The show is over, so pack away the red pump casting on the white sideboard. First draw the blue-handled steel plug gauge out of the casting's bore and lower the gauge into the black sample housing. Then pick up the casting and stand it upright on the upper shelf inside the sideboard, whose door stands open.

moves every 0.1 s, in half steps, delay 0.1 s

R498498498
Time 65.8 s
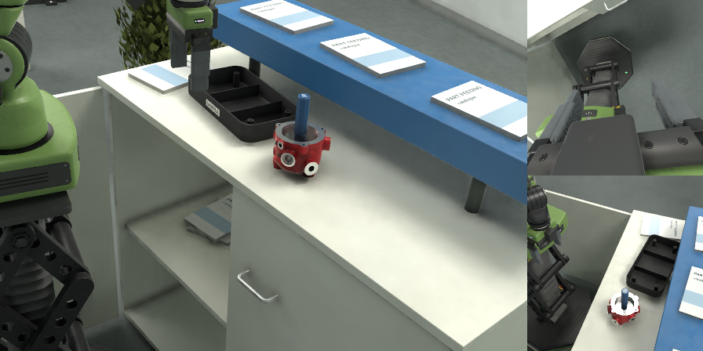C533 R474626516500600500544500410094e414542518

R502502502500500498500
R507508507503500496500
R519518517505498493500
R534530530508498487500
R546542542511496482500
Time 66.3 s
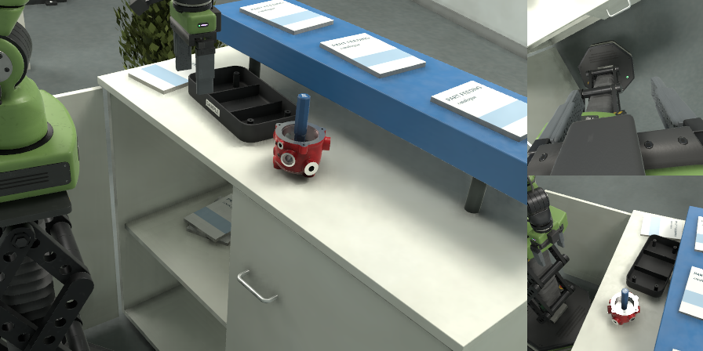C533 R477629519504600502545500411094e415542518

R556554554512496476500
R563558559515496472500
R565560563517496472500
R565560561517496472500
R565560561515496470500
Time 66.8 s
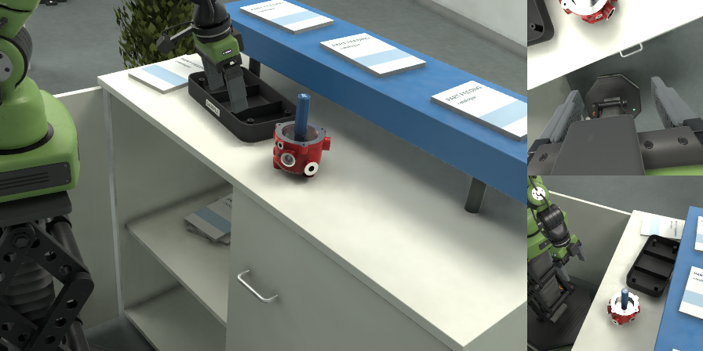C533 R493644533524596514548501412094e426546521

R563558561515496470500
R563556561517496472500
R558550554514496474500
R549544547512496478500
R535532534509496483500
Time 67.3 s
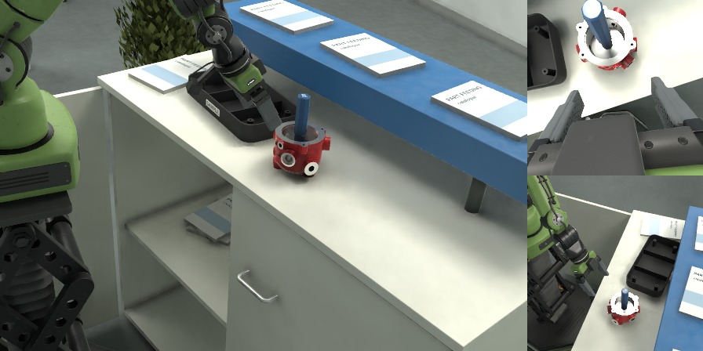C533 R509659548544586527551500414094e442557526

R522520524508498487500
R512508512
hold
hold
hold
hold
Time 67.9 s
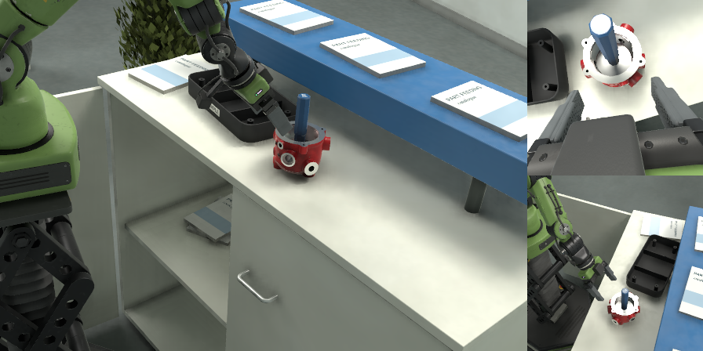C533 R514663553550581531552500415094e448562528

hold
R498496498
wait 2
R498498498500500500466
R504498503
R513500508
R528502517
R541504523
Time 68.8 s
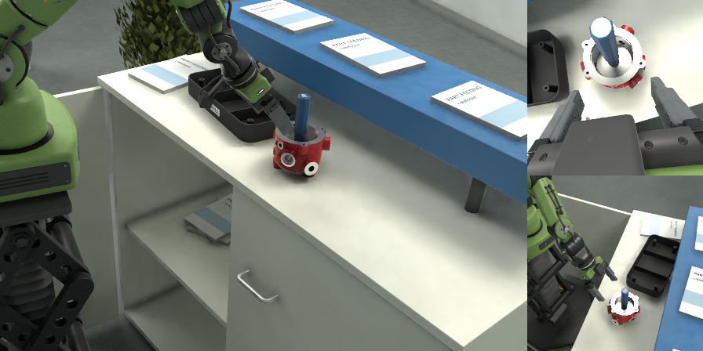C533 R515663553550581531552500415087e448563528

R546506528
R548506528
R546504528
R542504527
R531502521
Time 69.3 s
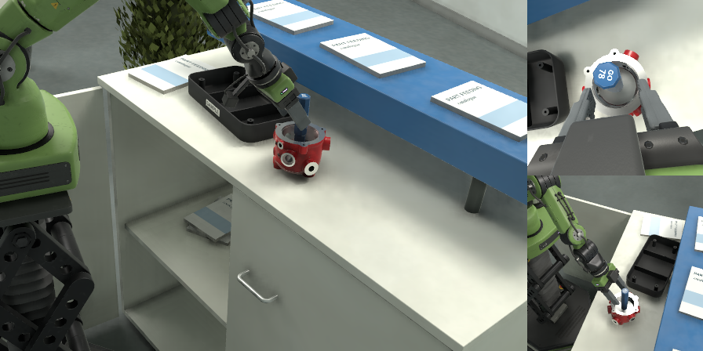C533 R527665561550581531552500415060e454570532

R520500513
R510496504
hold
R498498498
hold
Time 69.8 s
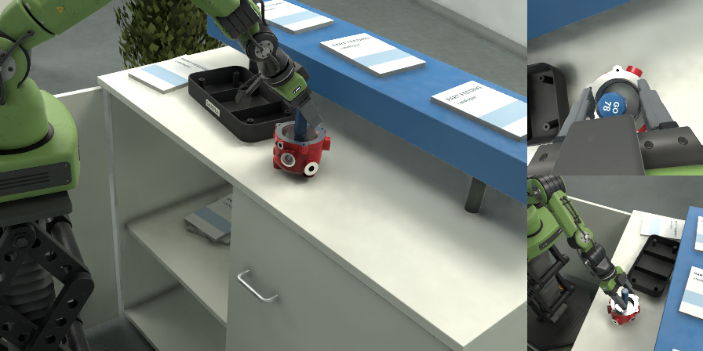C533 R532666564550581531552500415060e456574533

R498498500500500500460
R498498498500500500460
R498498498500500498460
hold
R498496498500500500460
R498496498500500500466
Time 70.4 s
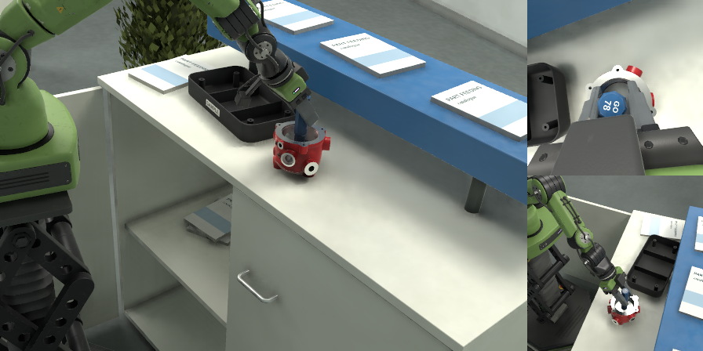C533 R532666564550581531552500415032e457574533

R500494498
R500488498
R500478498
R500458498
R498440498
R496430497
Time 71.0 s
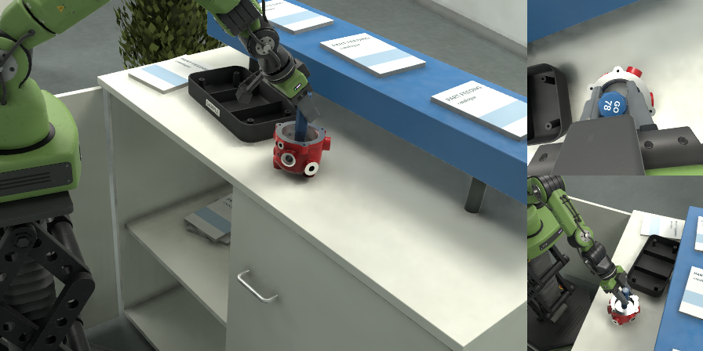C533 R532663564550581530552500414032e456573533

R494424497
R496430497
R498438498
R498454498
R498464498
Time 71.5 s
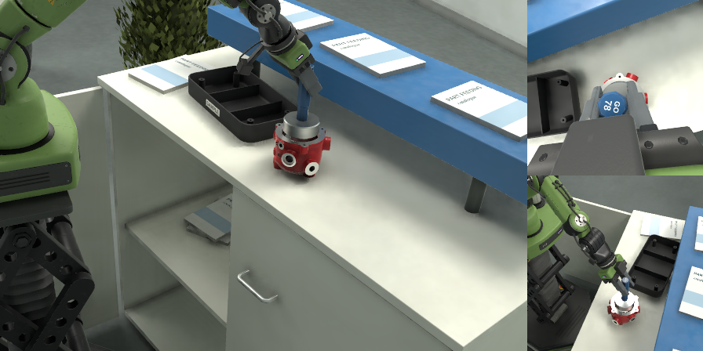C533 R532648564550581530552500414032e450565531

R496478497
hold
hold
hold
R490490509
R484492522500498500500
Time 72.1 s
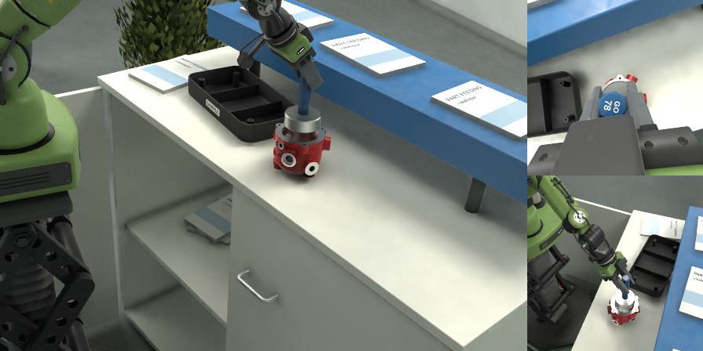C533 R532645564550581530552500415032e449564531

R471492544500494500500
R461494563500494500500
R450492583502492500500
R444492594502490498500
R439494600502490500500
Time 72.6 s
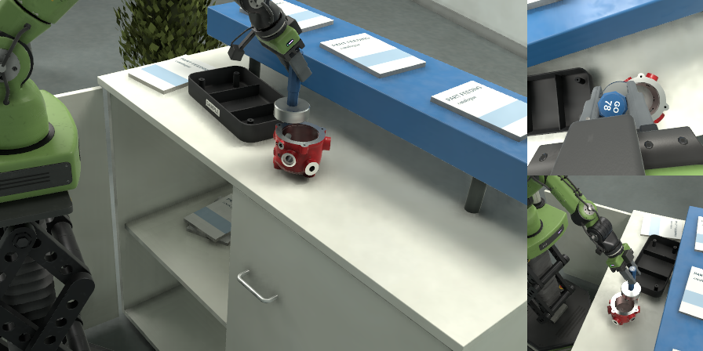C533 R526646577549581532555500417032e445563537

R441494600500490500500
R442494598500490500500
R442492598502490498500
R442492598502490500500
R442496596502490500500
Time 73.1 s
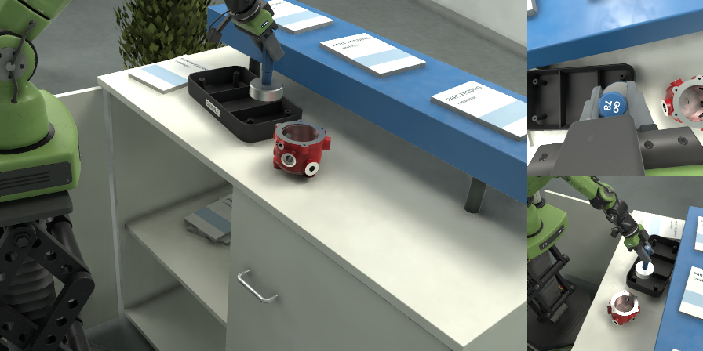C533 R511647604546581537563500422032e440563549

R447506591502490500500
R453516579502492500500
R465532553500494500500
R479546527
R493552505
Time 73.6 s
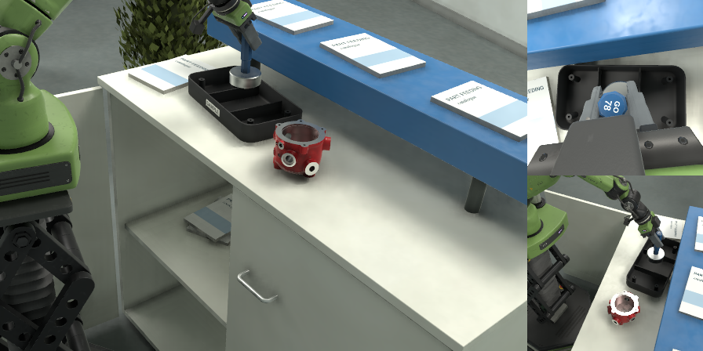C533 R499652627542581540569500427032e436570561

R496548497
R497540493
R497532493
R497522495
R497514495
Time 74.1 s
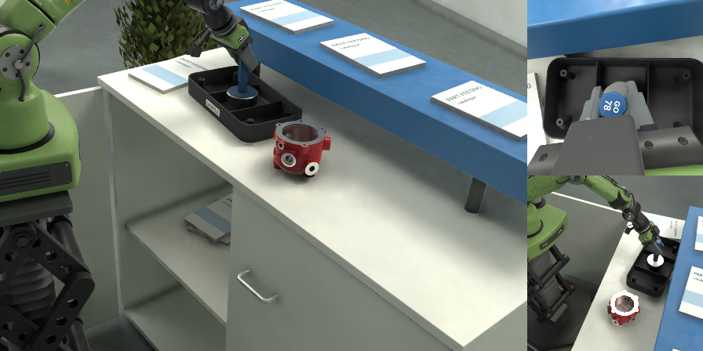C533 R498666628543581540569500427032e439577566

R497508495
R497506493
hold
hold
R497494495
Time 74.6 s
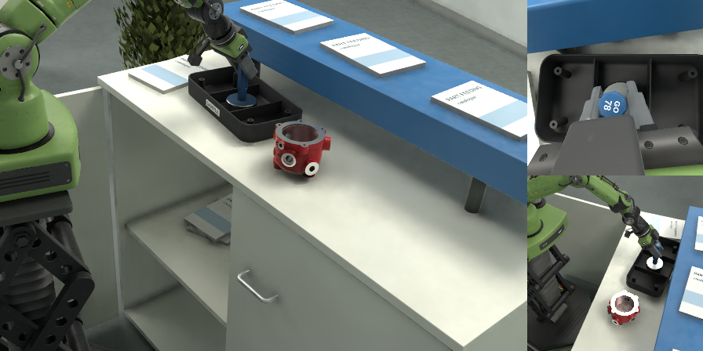C533 R498670628543581541569500427032e440580567

R497496495
R497490495
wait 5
R500496498500500500538
hold
hold
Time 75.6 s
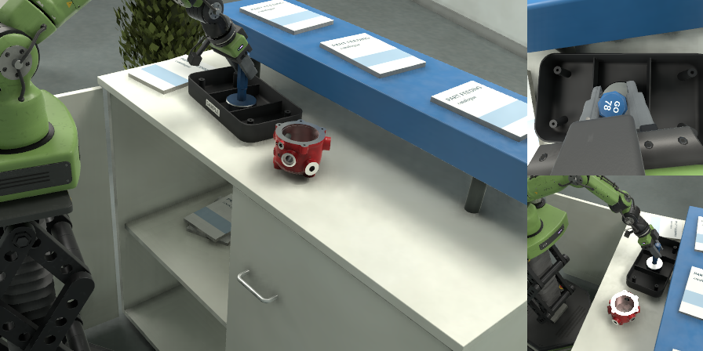C533 R498670628543581540569500427032e440580567

R497500495500500500500
R497502495
hold
hold
R493496491
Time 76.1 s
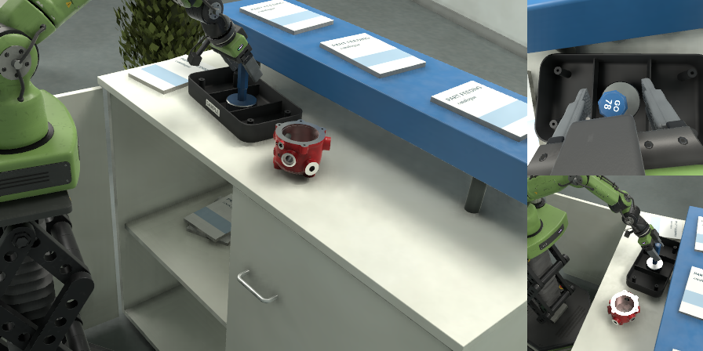C533 R498670628543581540569500427070e440580567

R485494481
R471488469498500502500
R459484455
R457484438496500501500
R468484422493502503500
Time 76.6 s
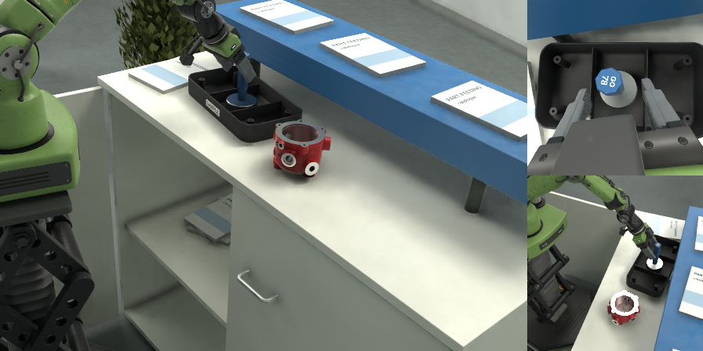C533 R493669623542582540569500427070e438574564

R500488411491502503500
R532492404491502503500
R552496403491502505500
R556494404491502505500
R554494405491502505500
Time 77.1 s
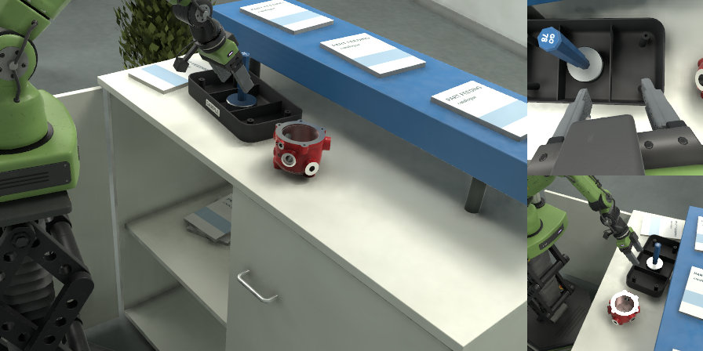C533 R495666601541585533568496426070e439566554

R552494405491502505500
R554494405491502503500
R554494405491502503500
R548494415491502503500
R538494429493502503500
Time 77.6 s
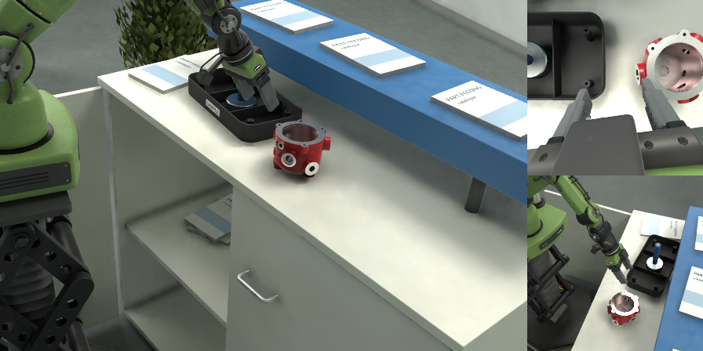C533 R509666577539589526567493426070e446565543

R526496452
R515498468498502502500
R509496483
R501496494
hold
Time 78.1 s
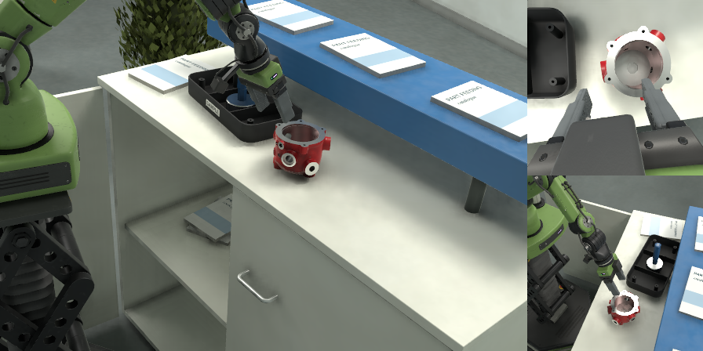C533 R515665565537590522566491425070e449567538

hold
R504502503
R511510510500498500500
R519522517
R525532522
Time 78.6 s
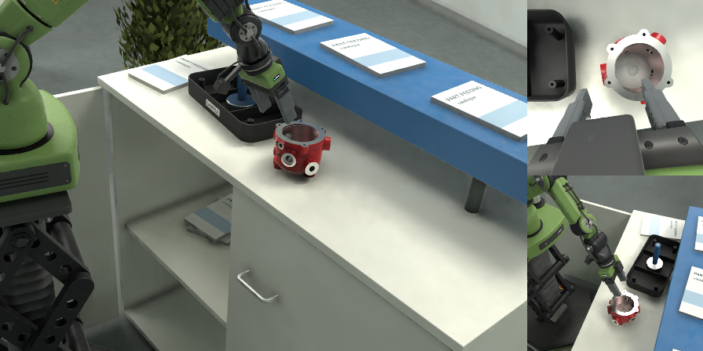C533 R517667566537590522566491426070e450568538

R525538520
R518542515
R513544510500498498500
R509542508
R507536505
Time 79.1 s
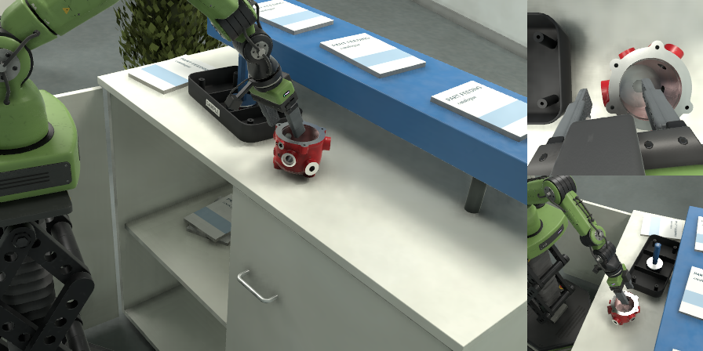C533 R523678571537590522567491426070e456578542

R505528505
R504520503
R502516500
R500508500
hold
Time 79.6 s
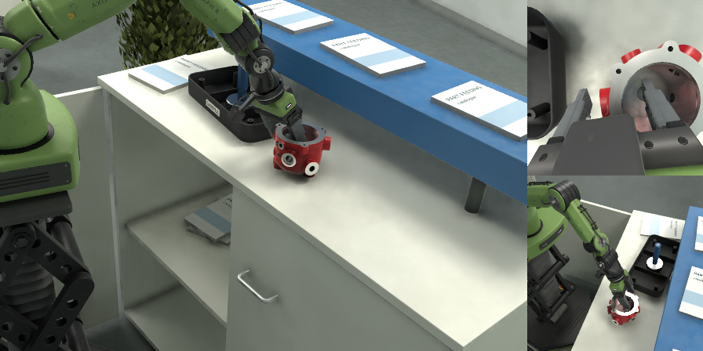C533 R524685572537590523567491426070e459585544

hold
hold
R500496498500500500460
R500496498500500500460
R498498498500500500460
hold
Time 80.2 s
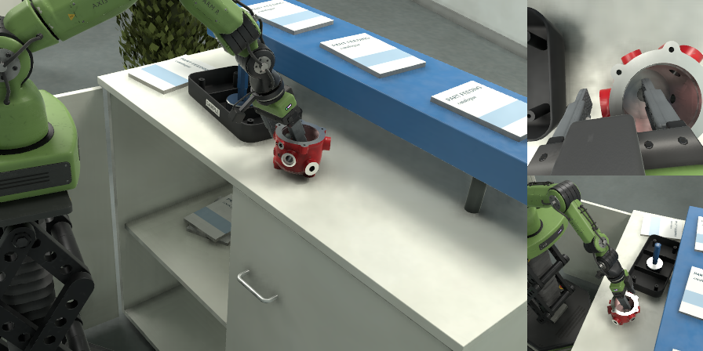C533 R524685572537590522567491426070e460585544

hold
R498498498500500500460
R498498498500500500460
R501496496500502500490
R501496496500502500490
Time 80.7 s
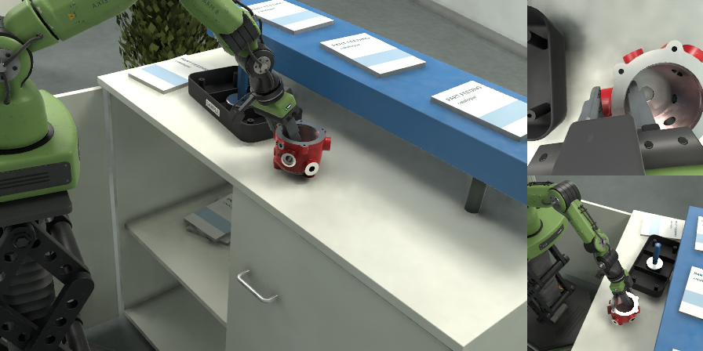C533 R524685573537590522567491426034e460585544

R499490496500500498490
R499480496
R497464493
R495446493
R493438493
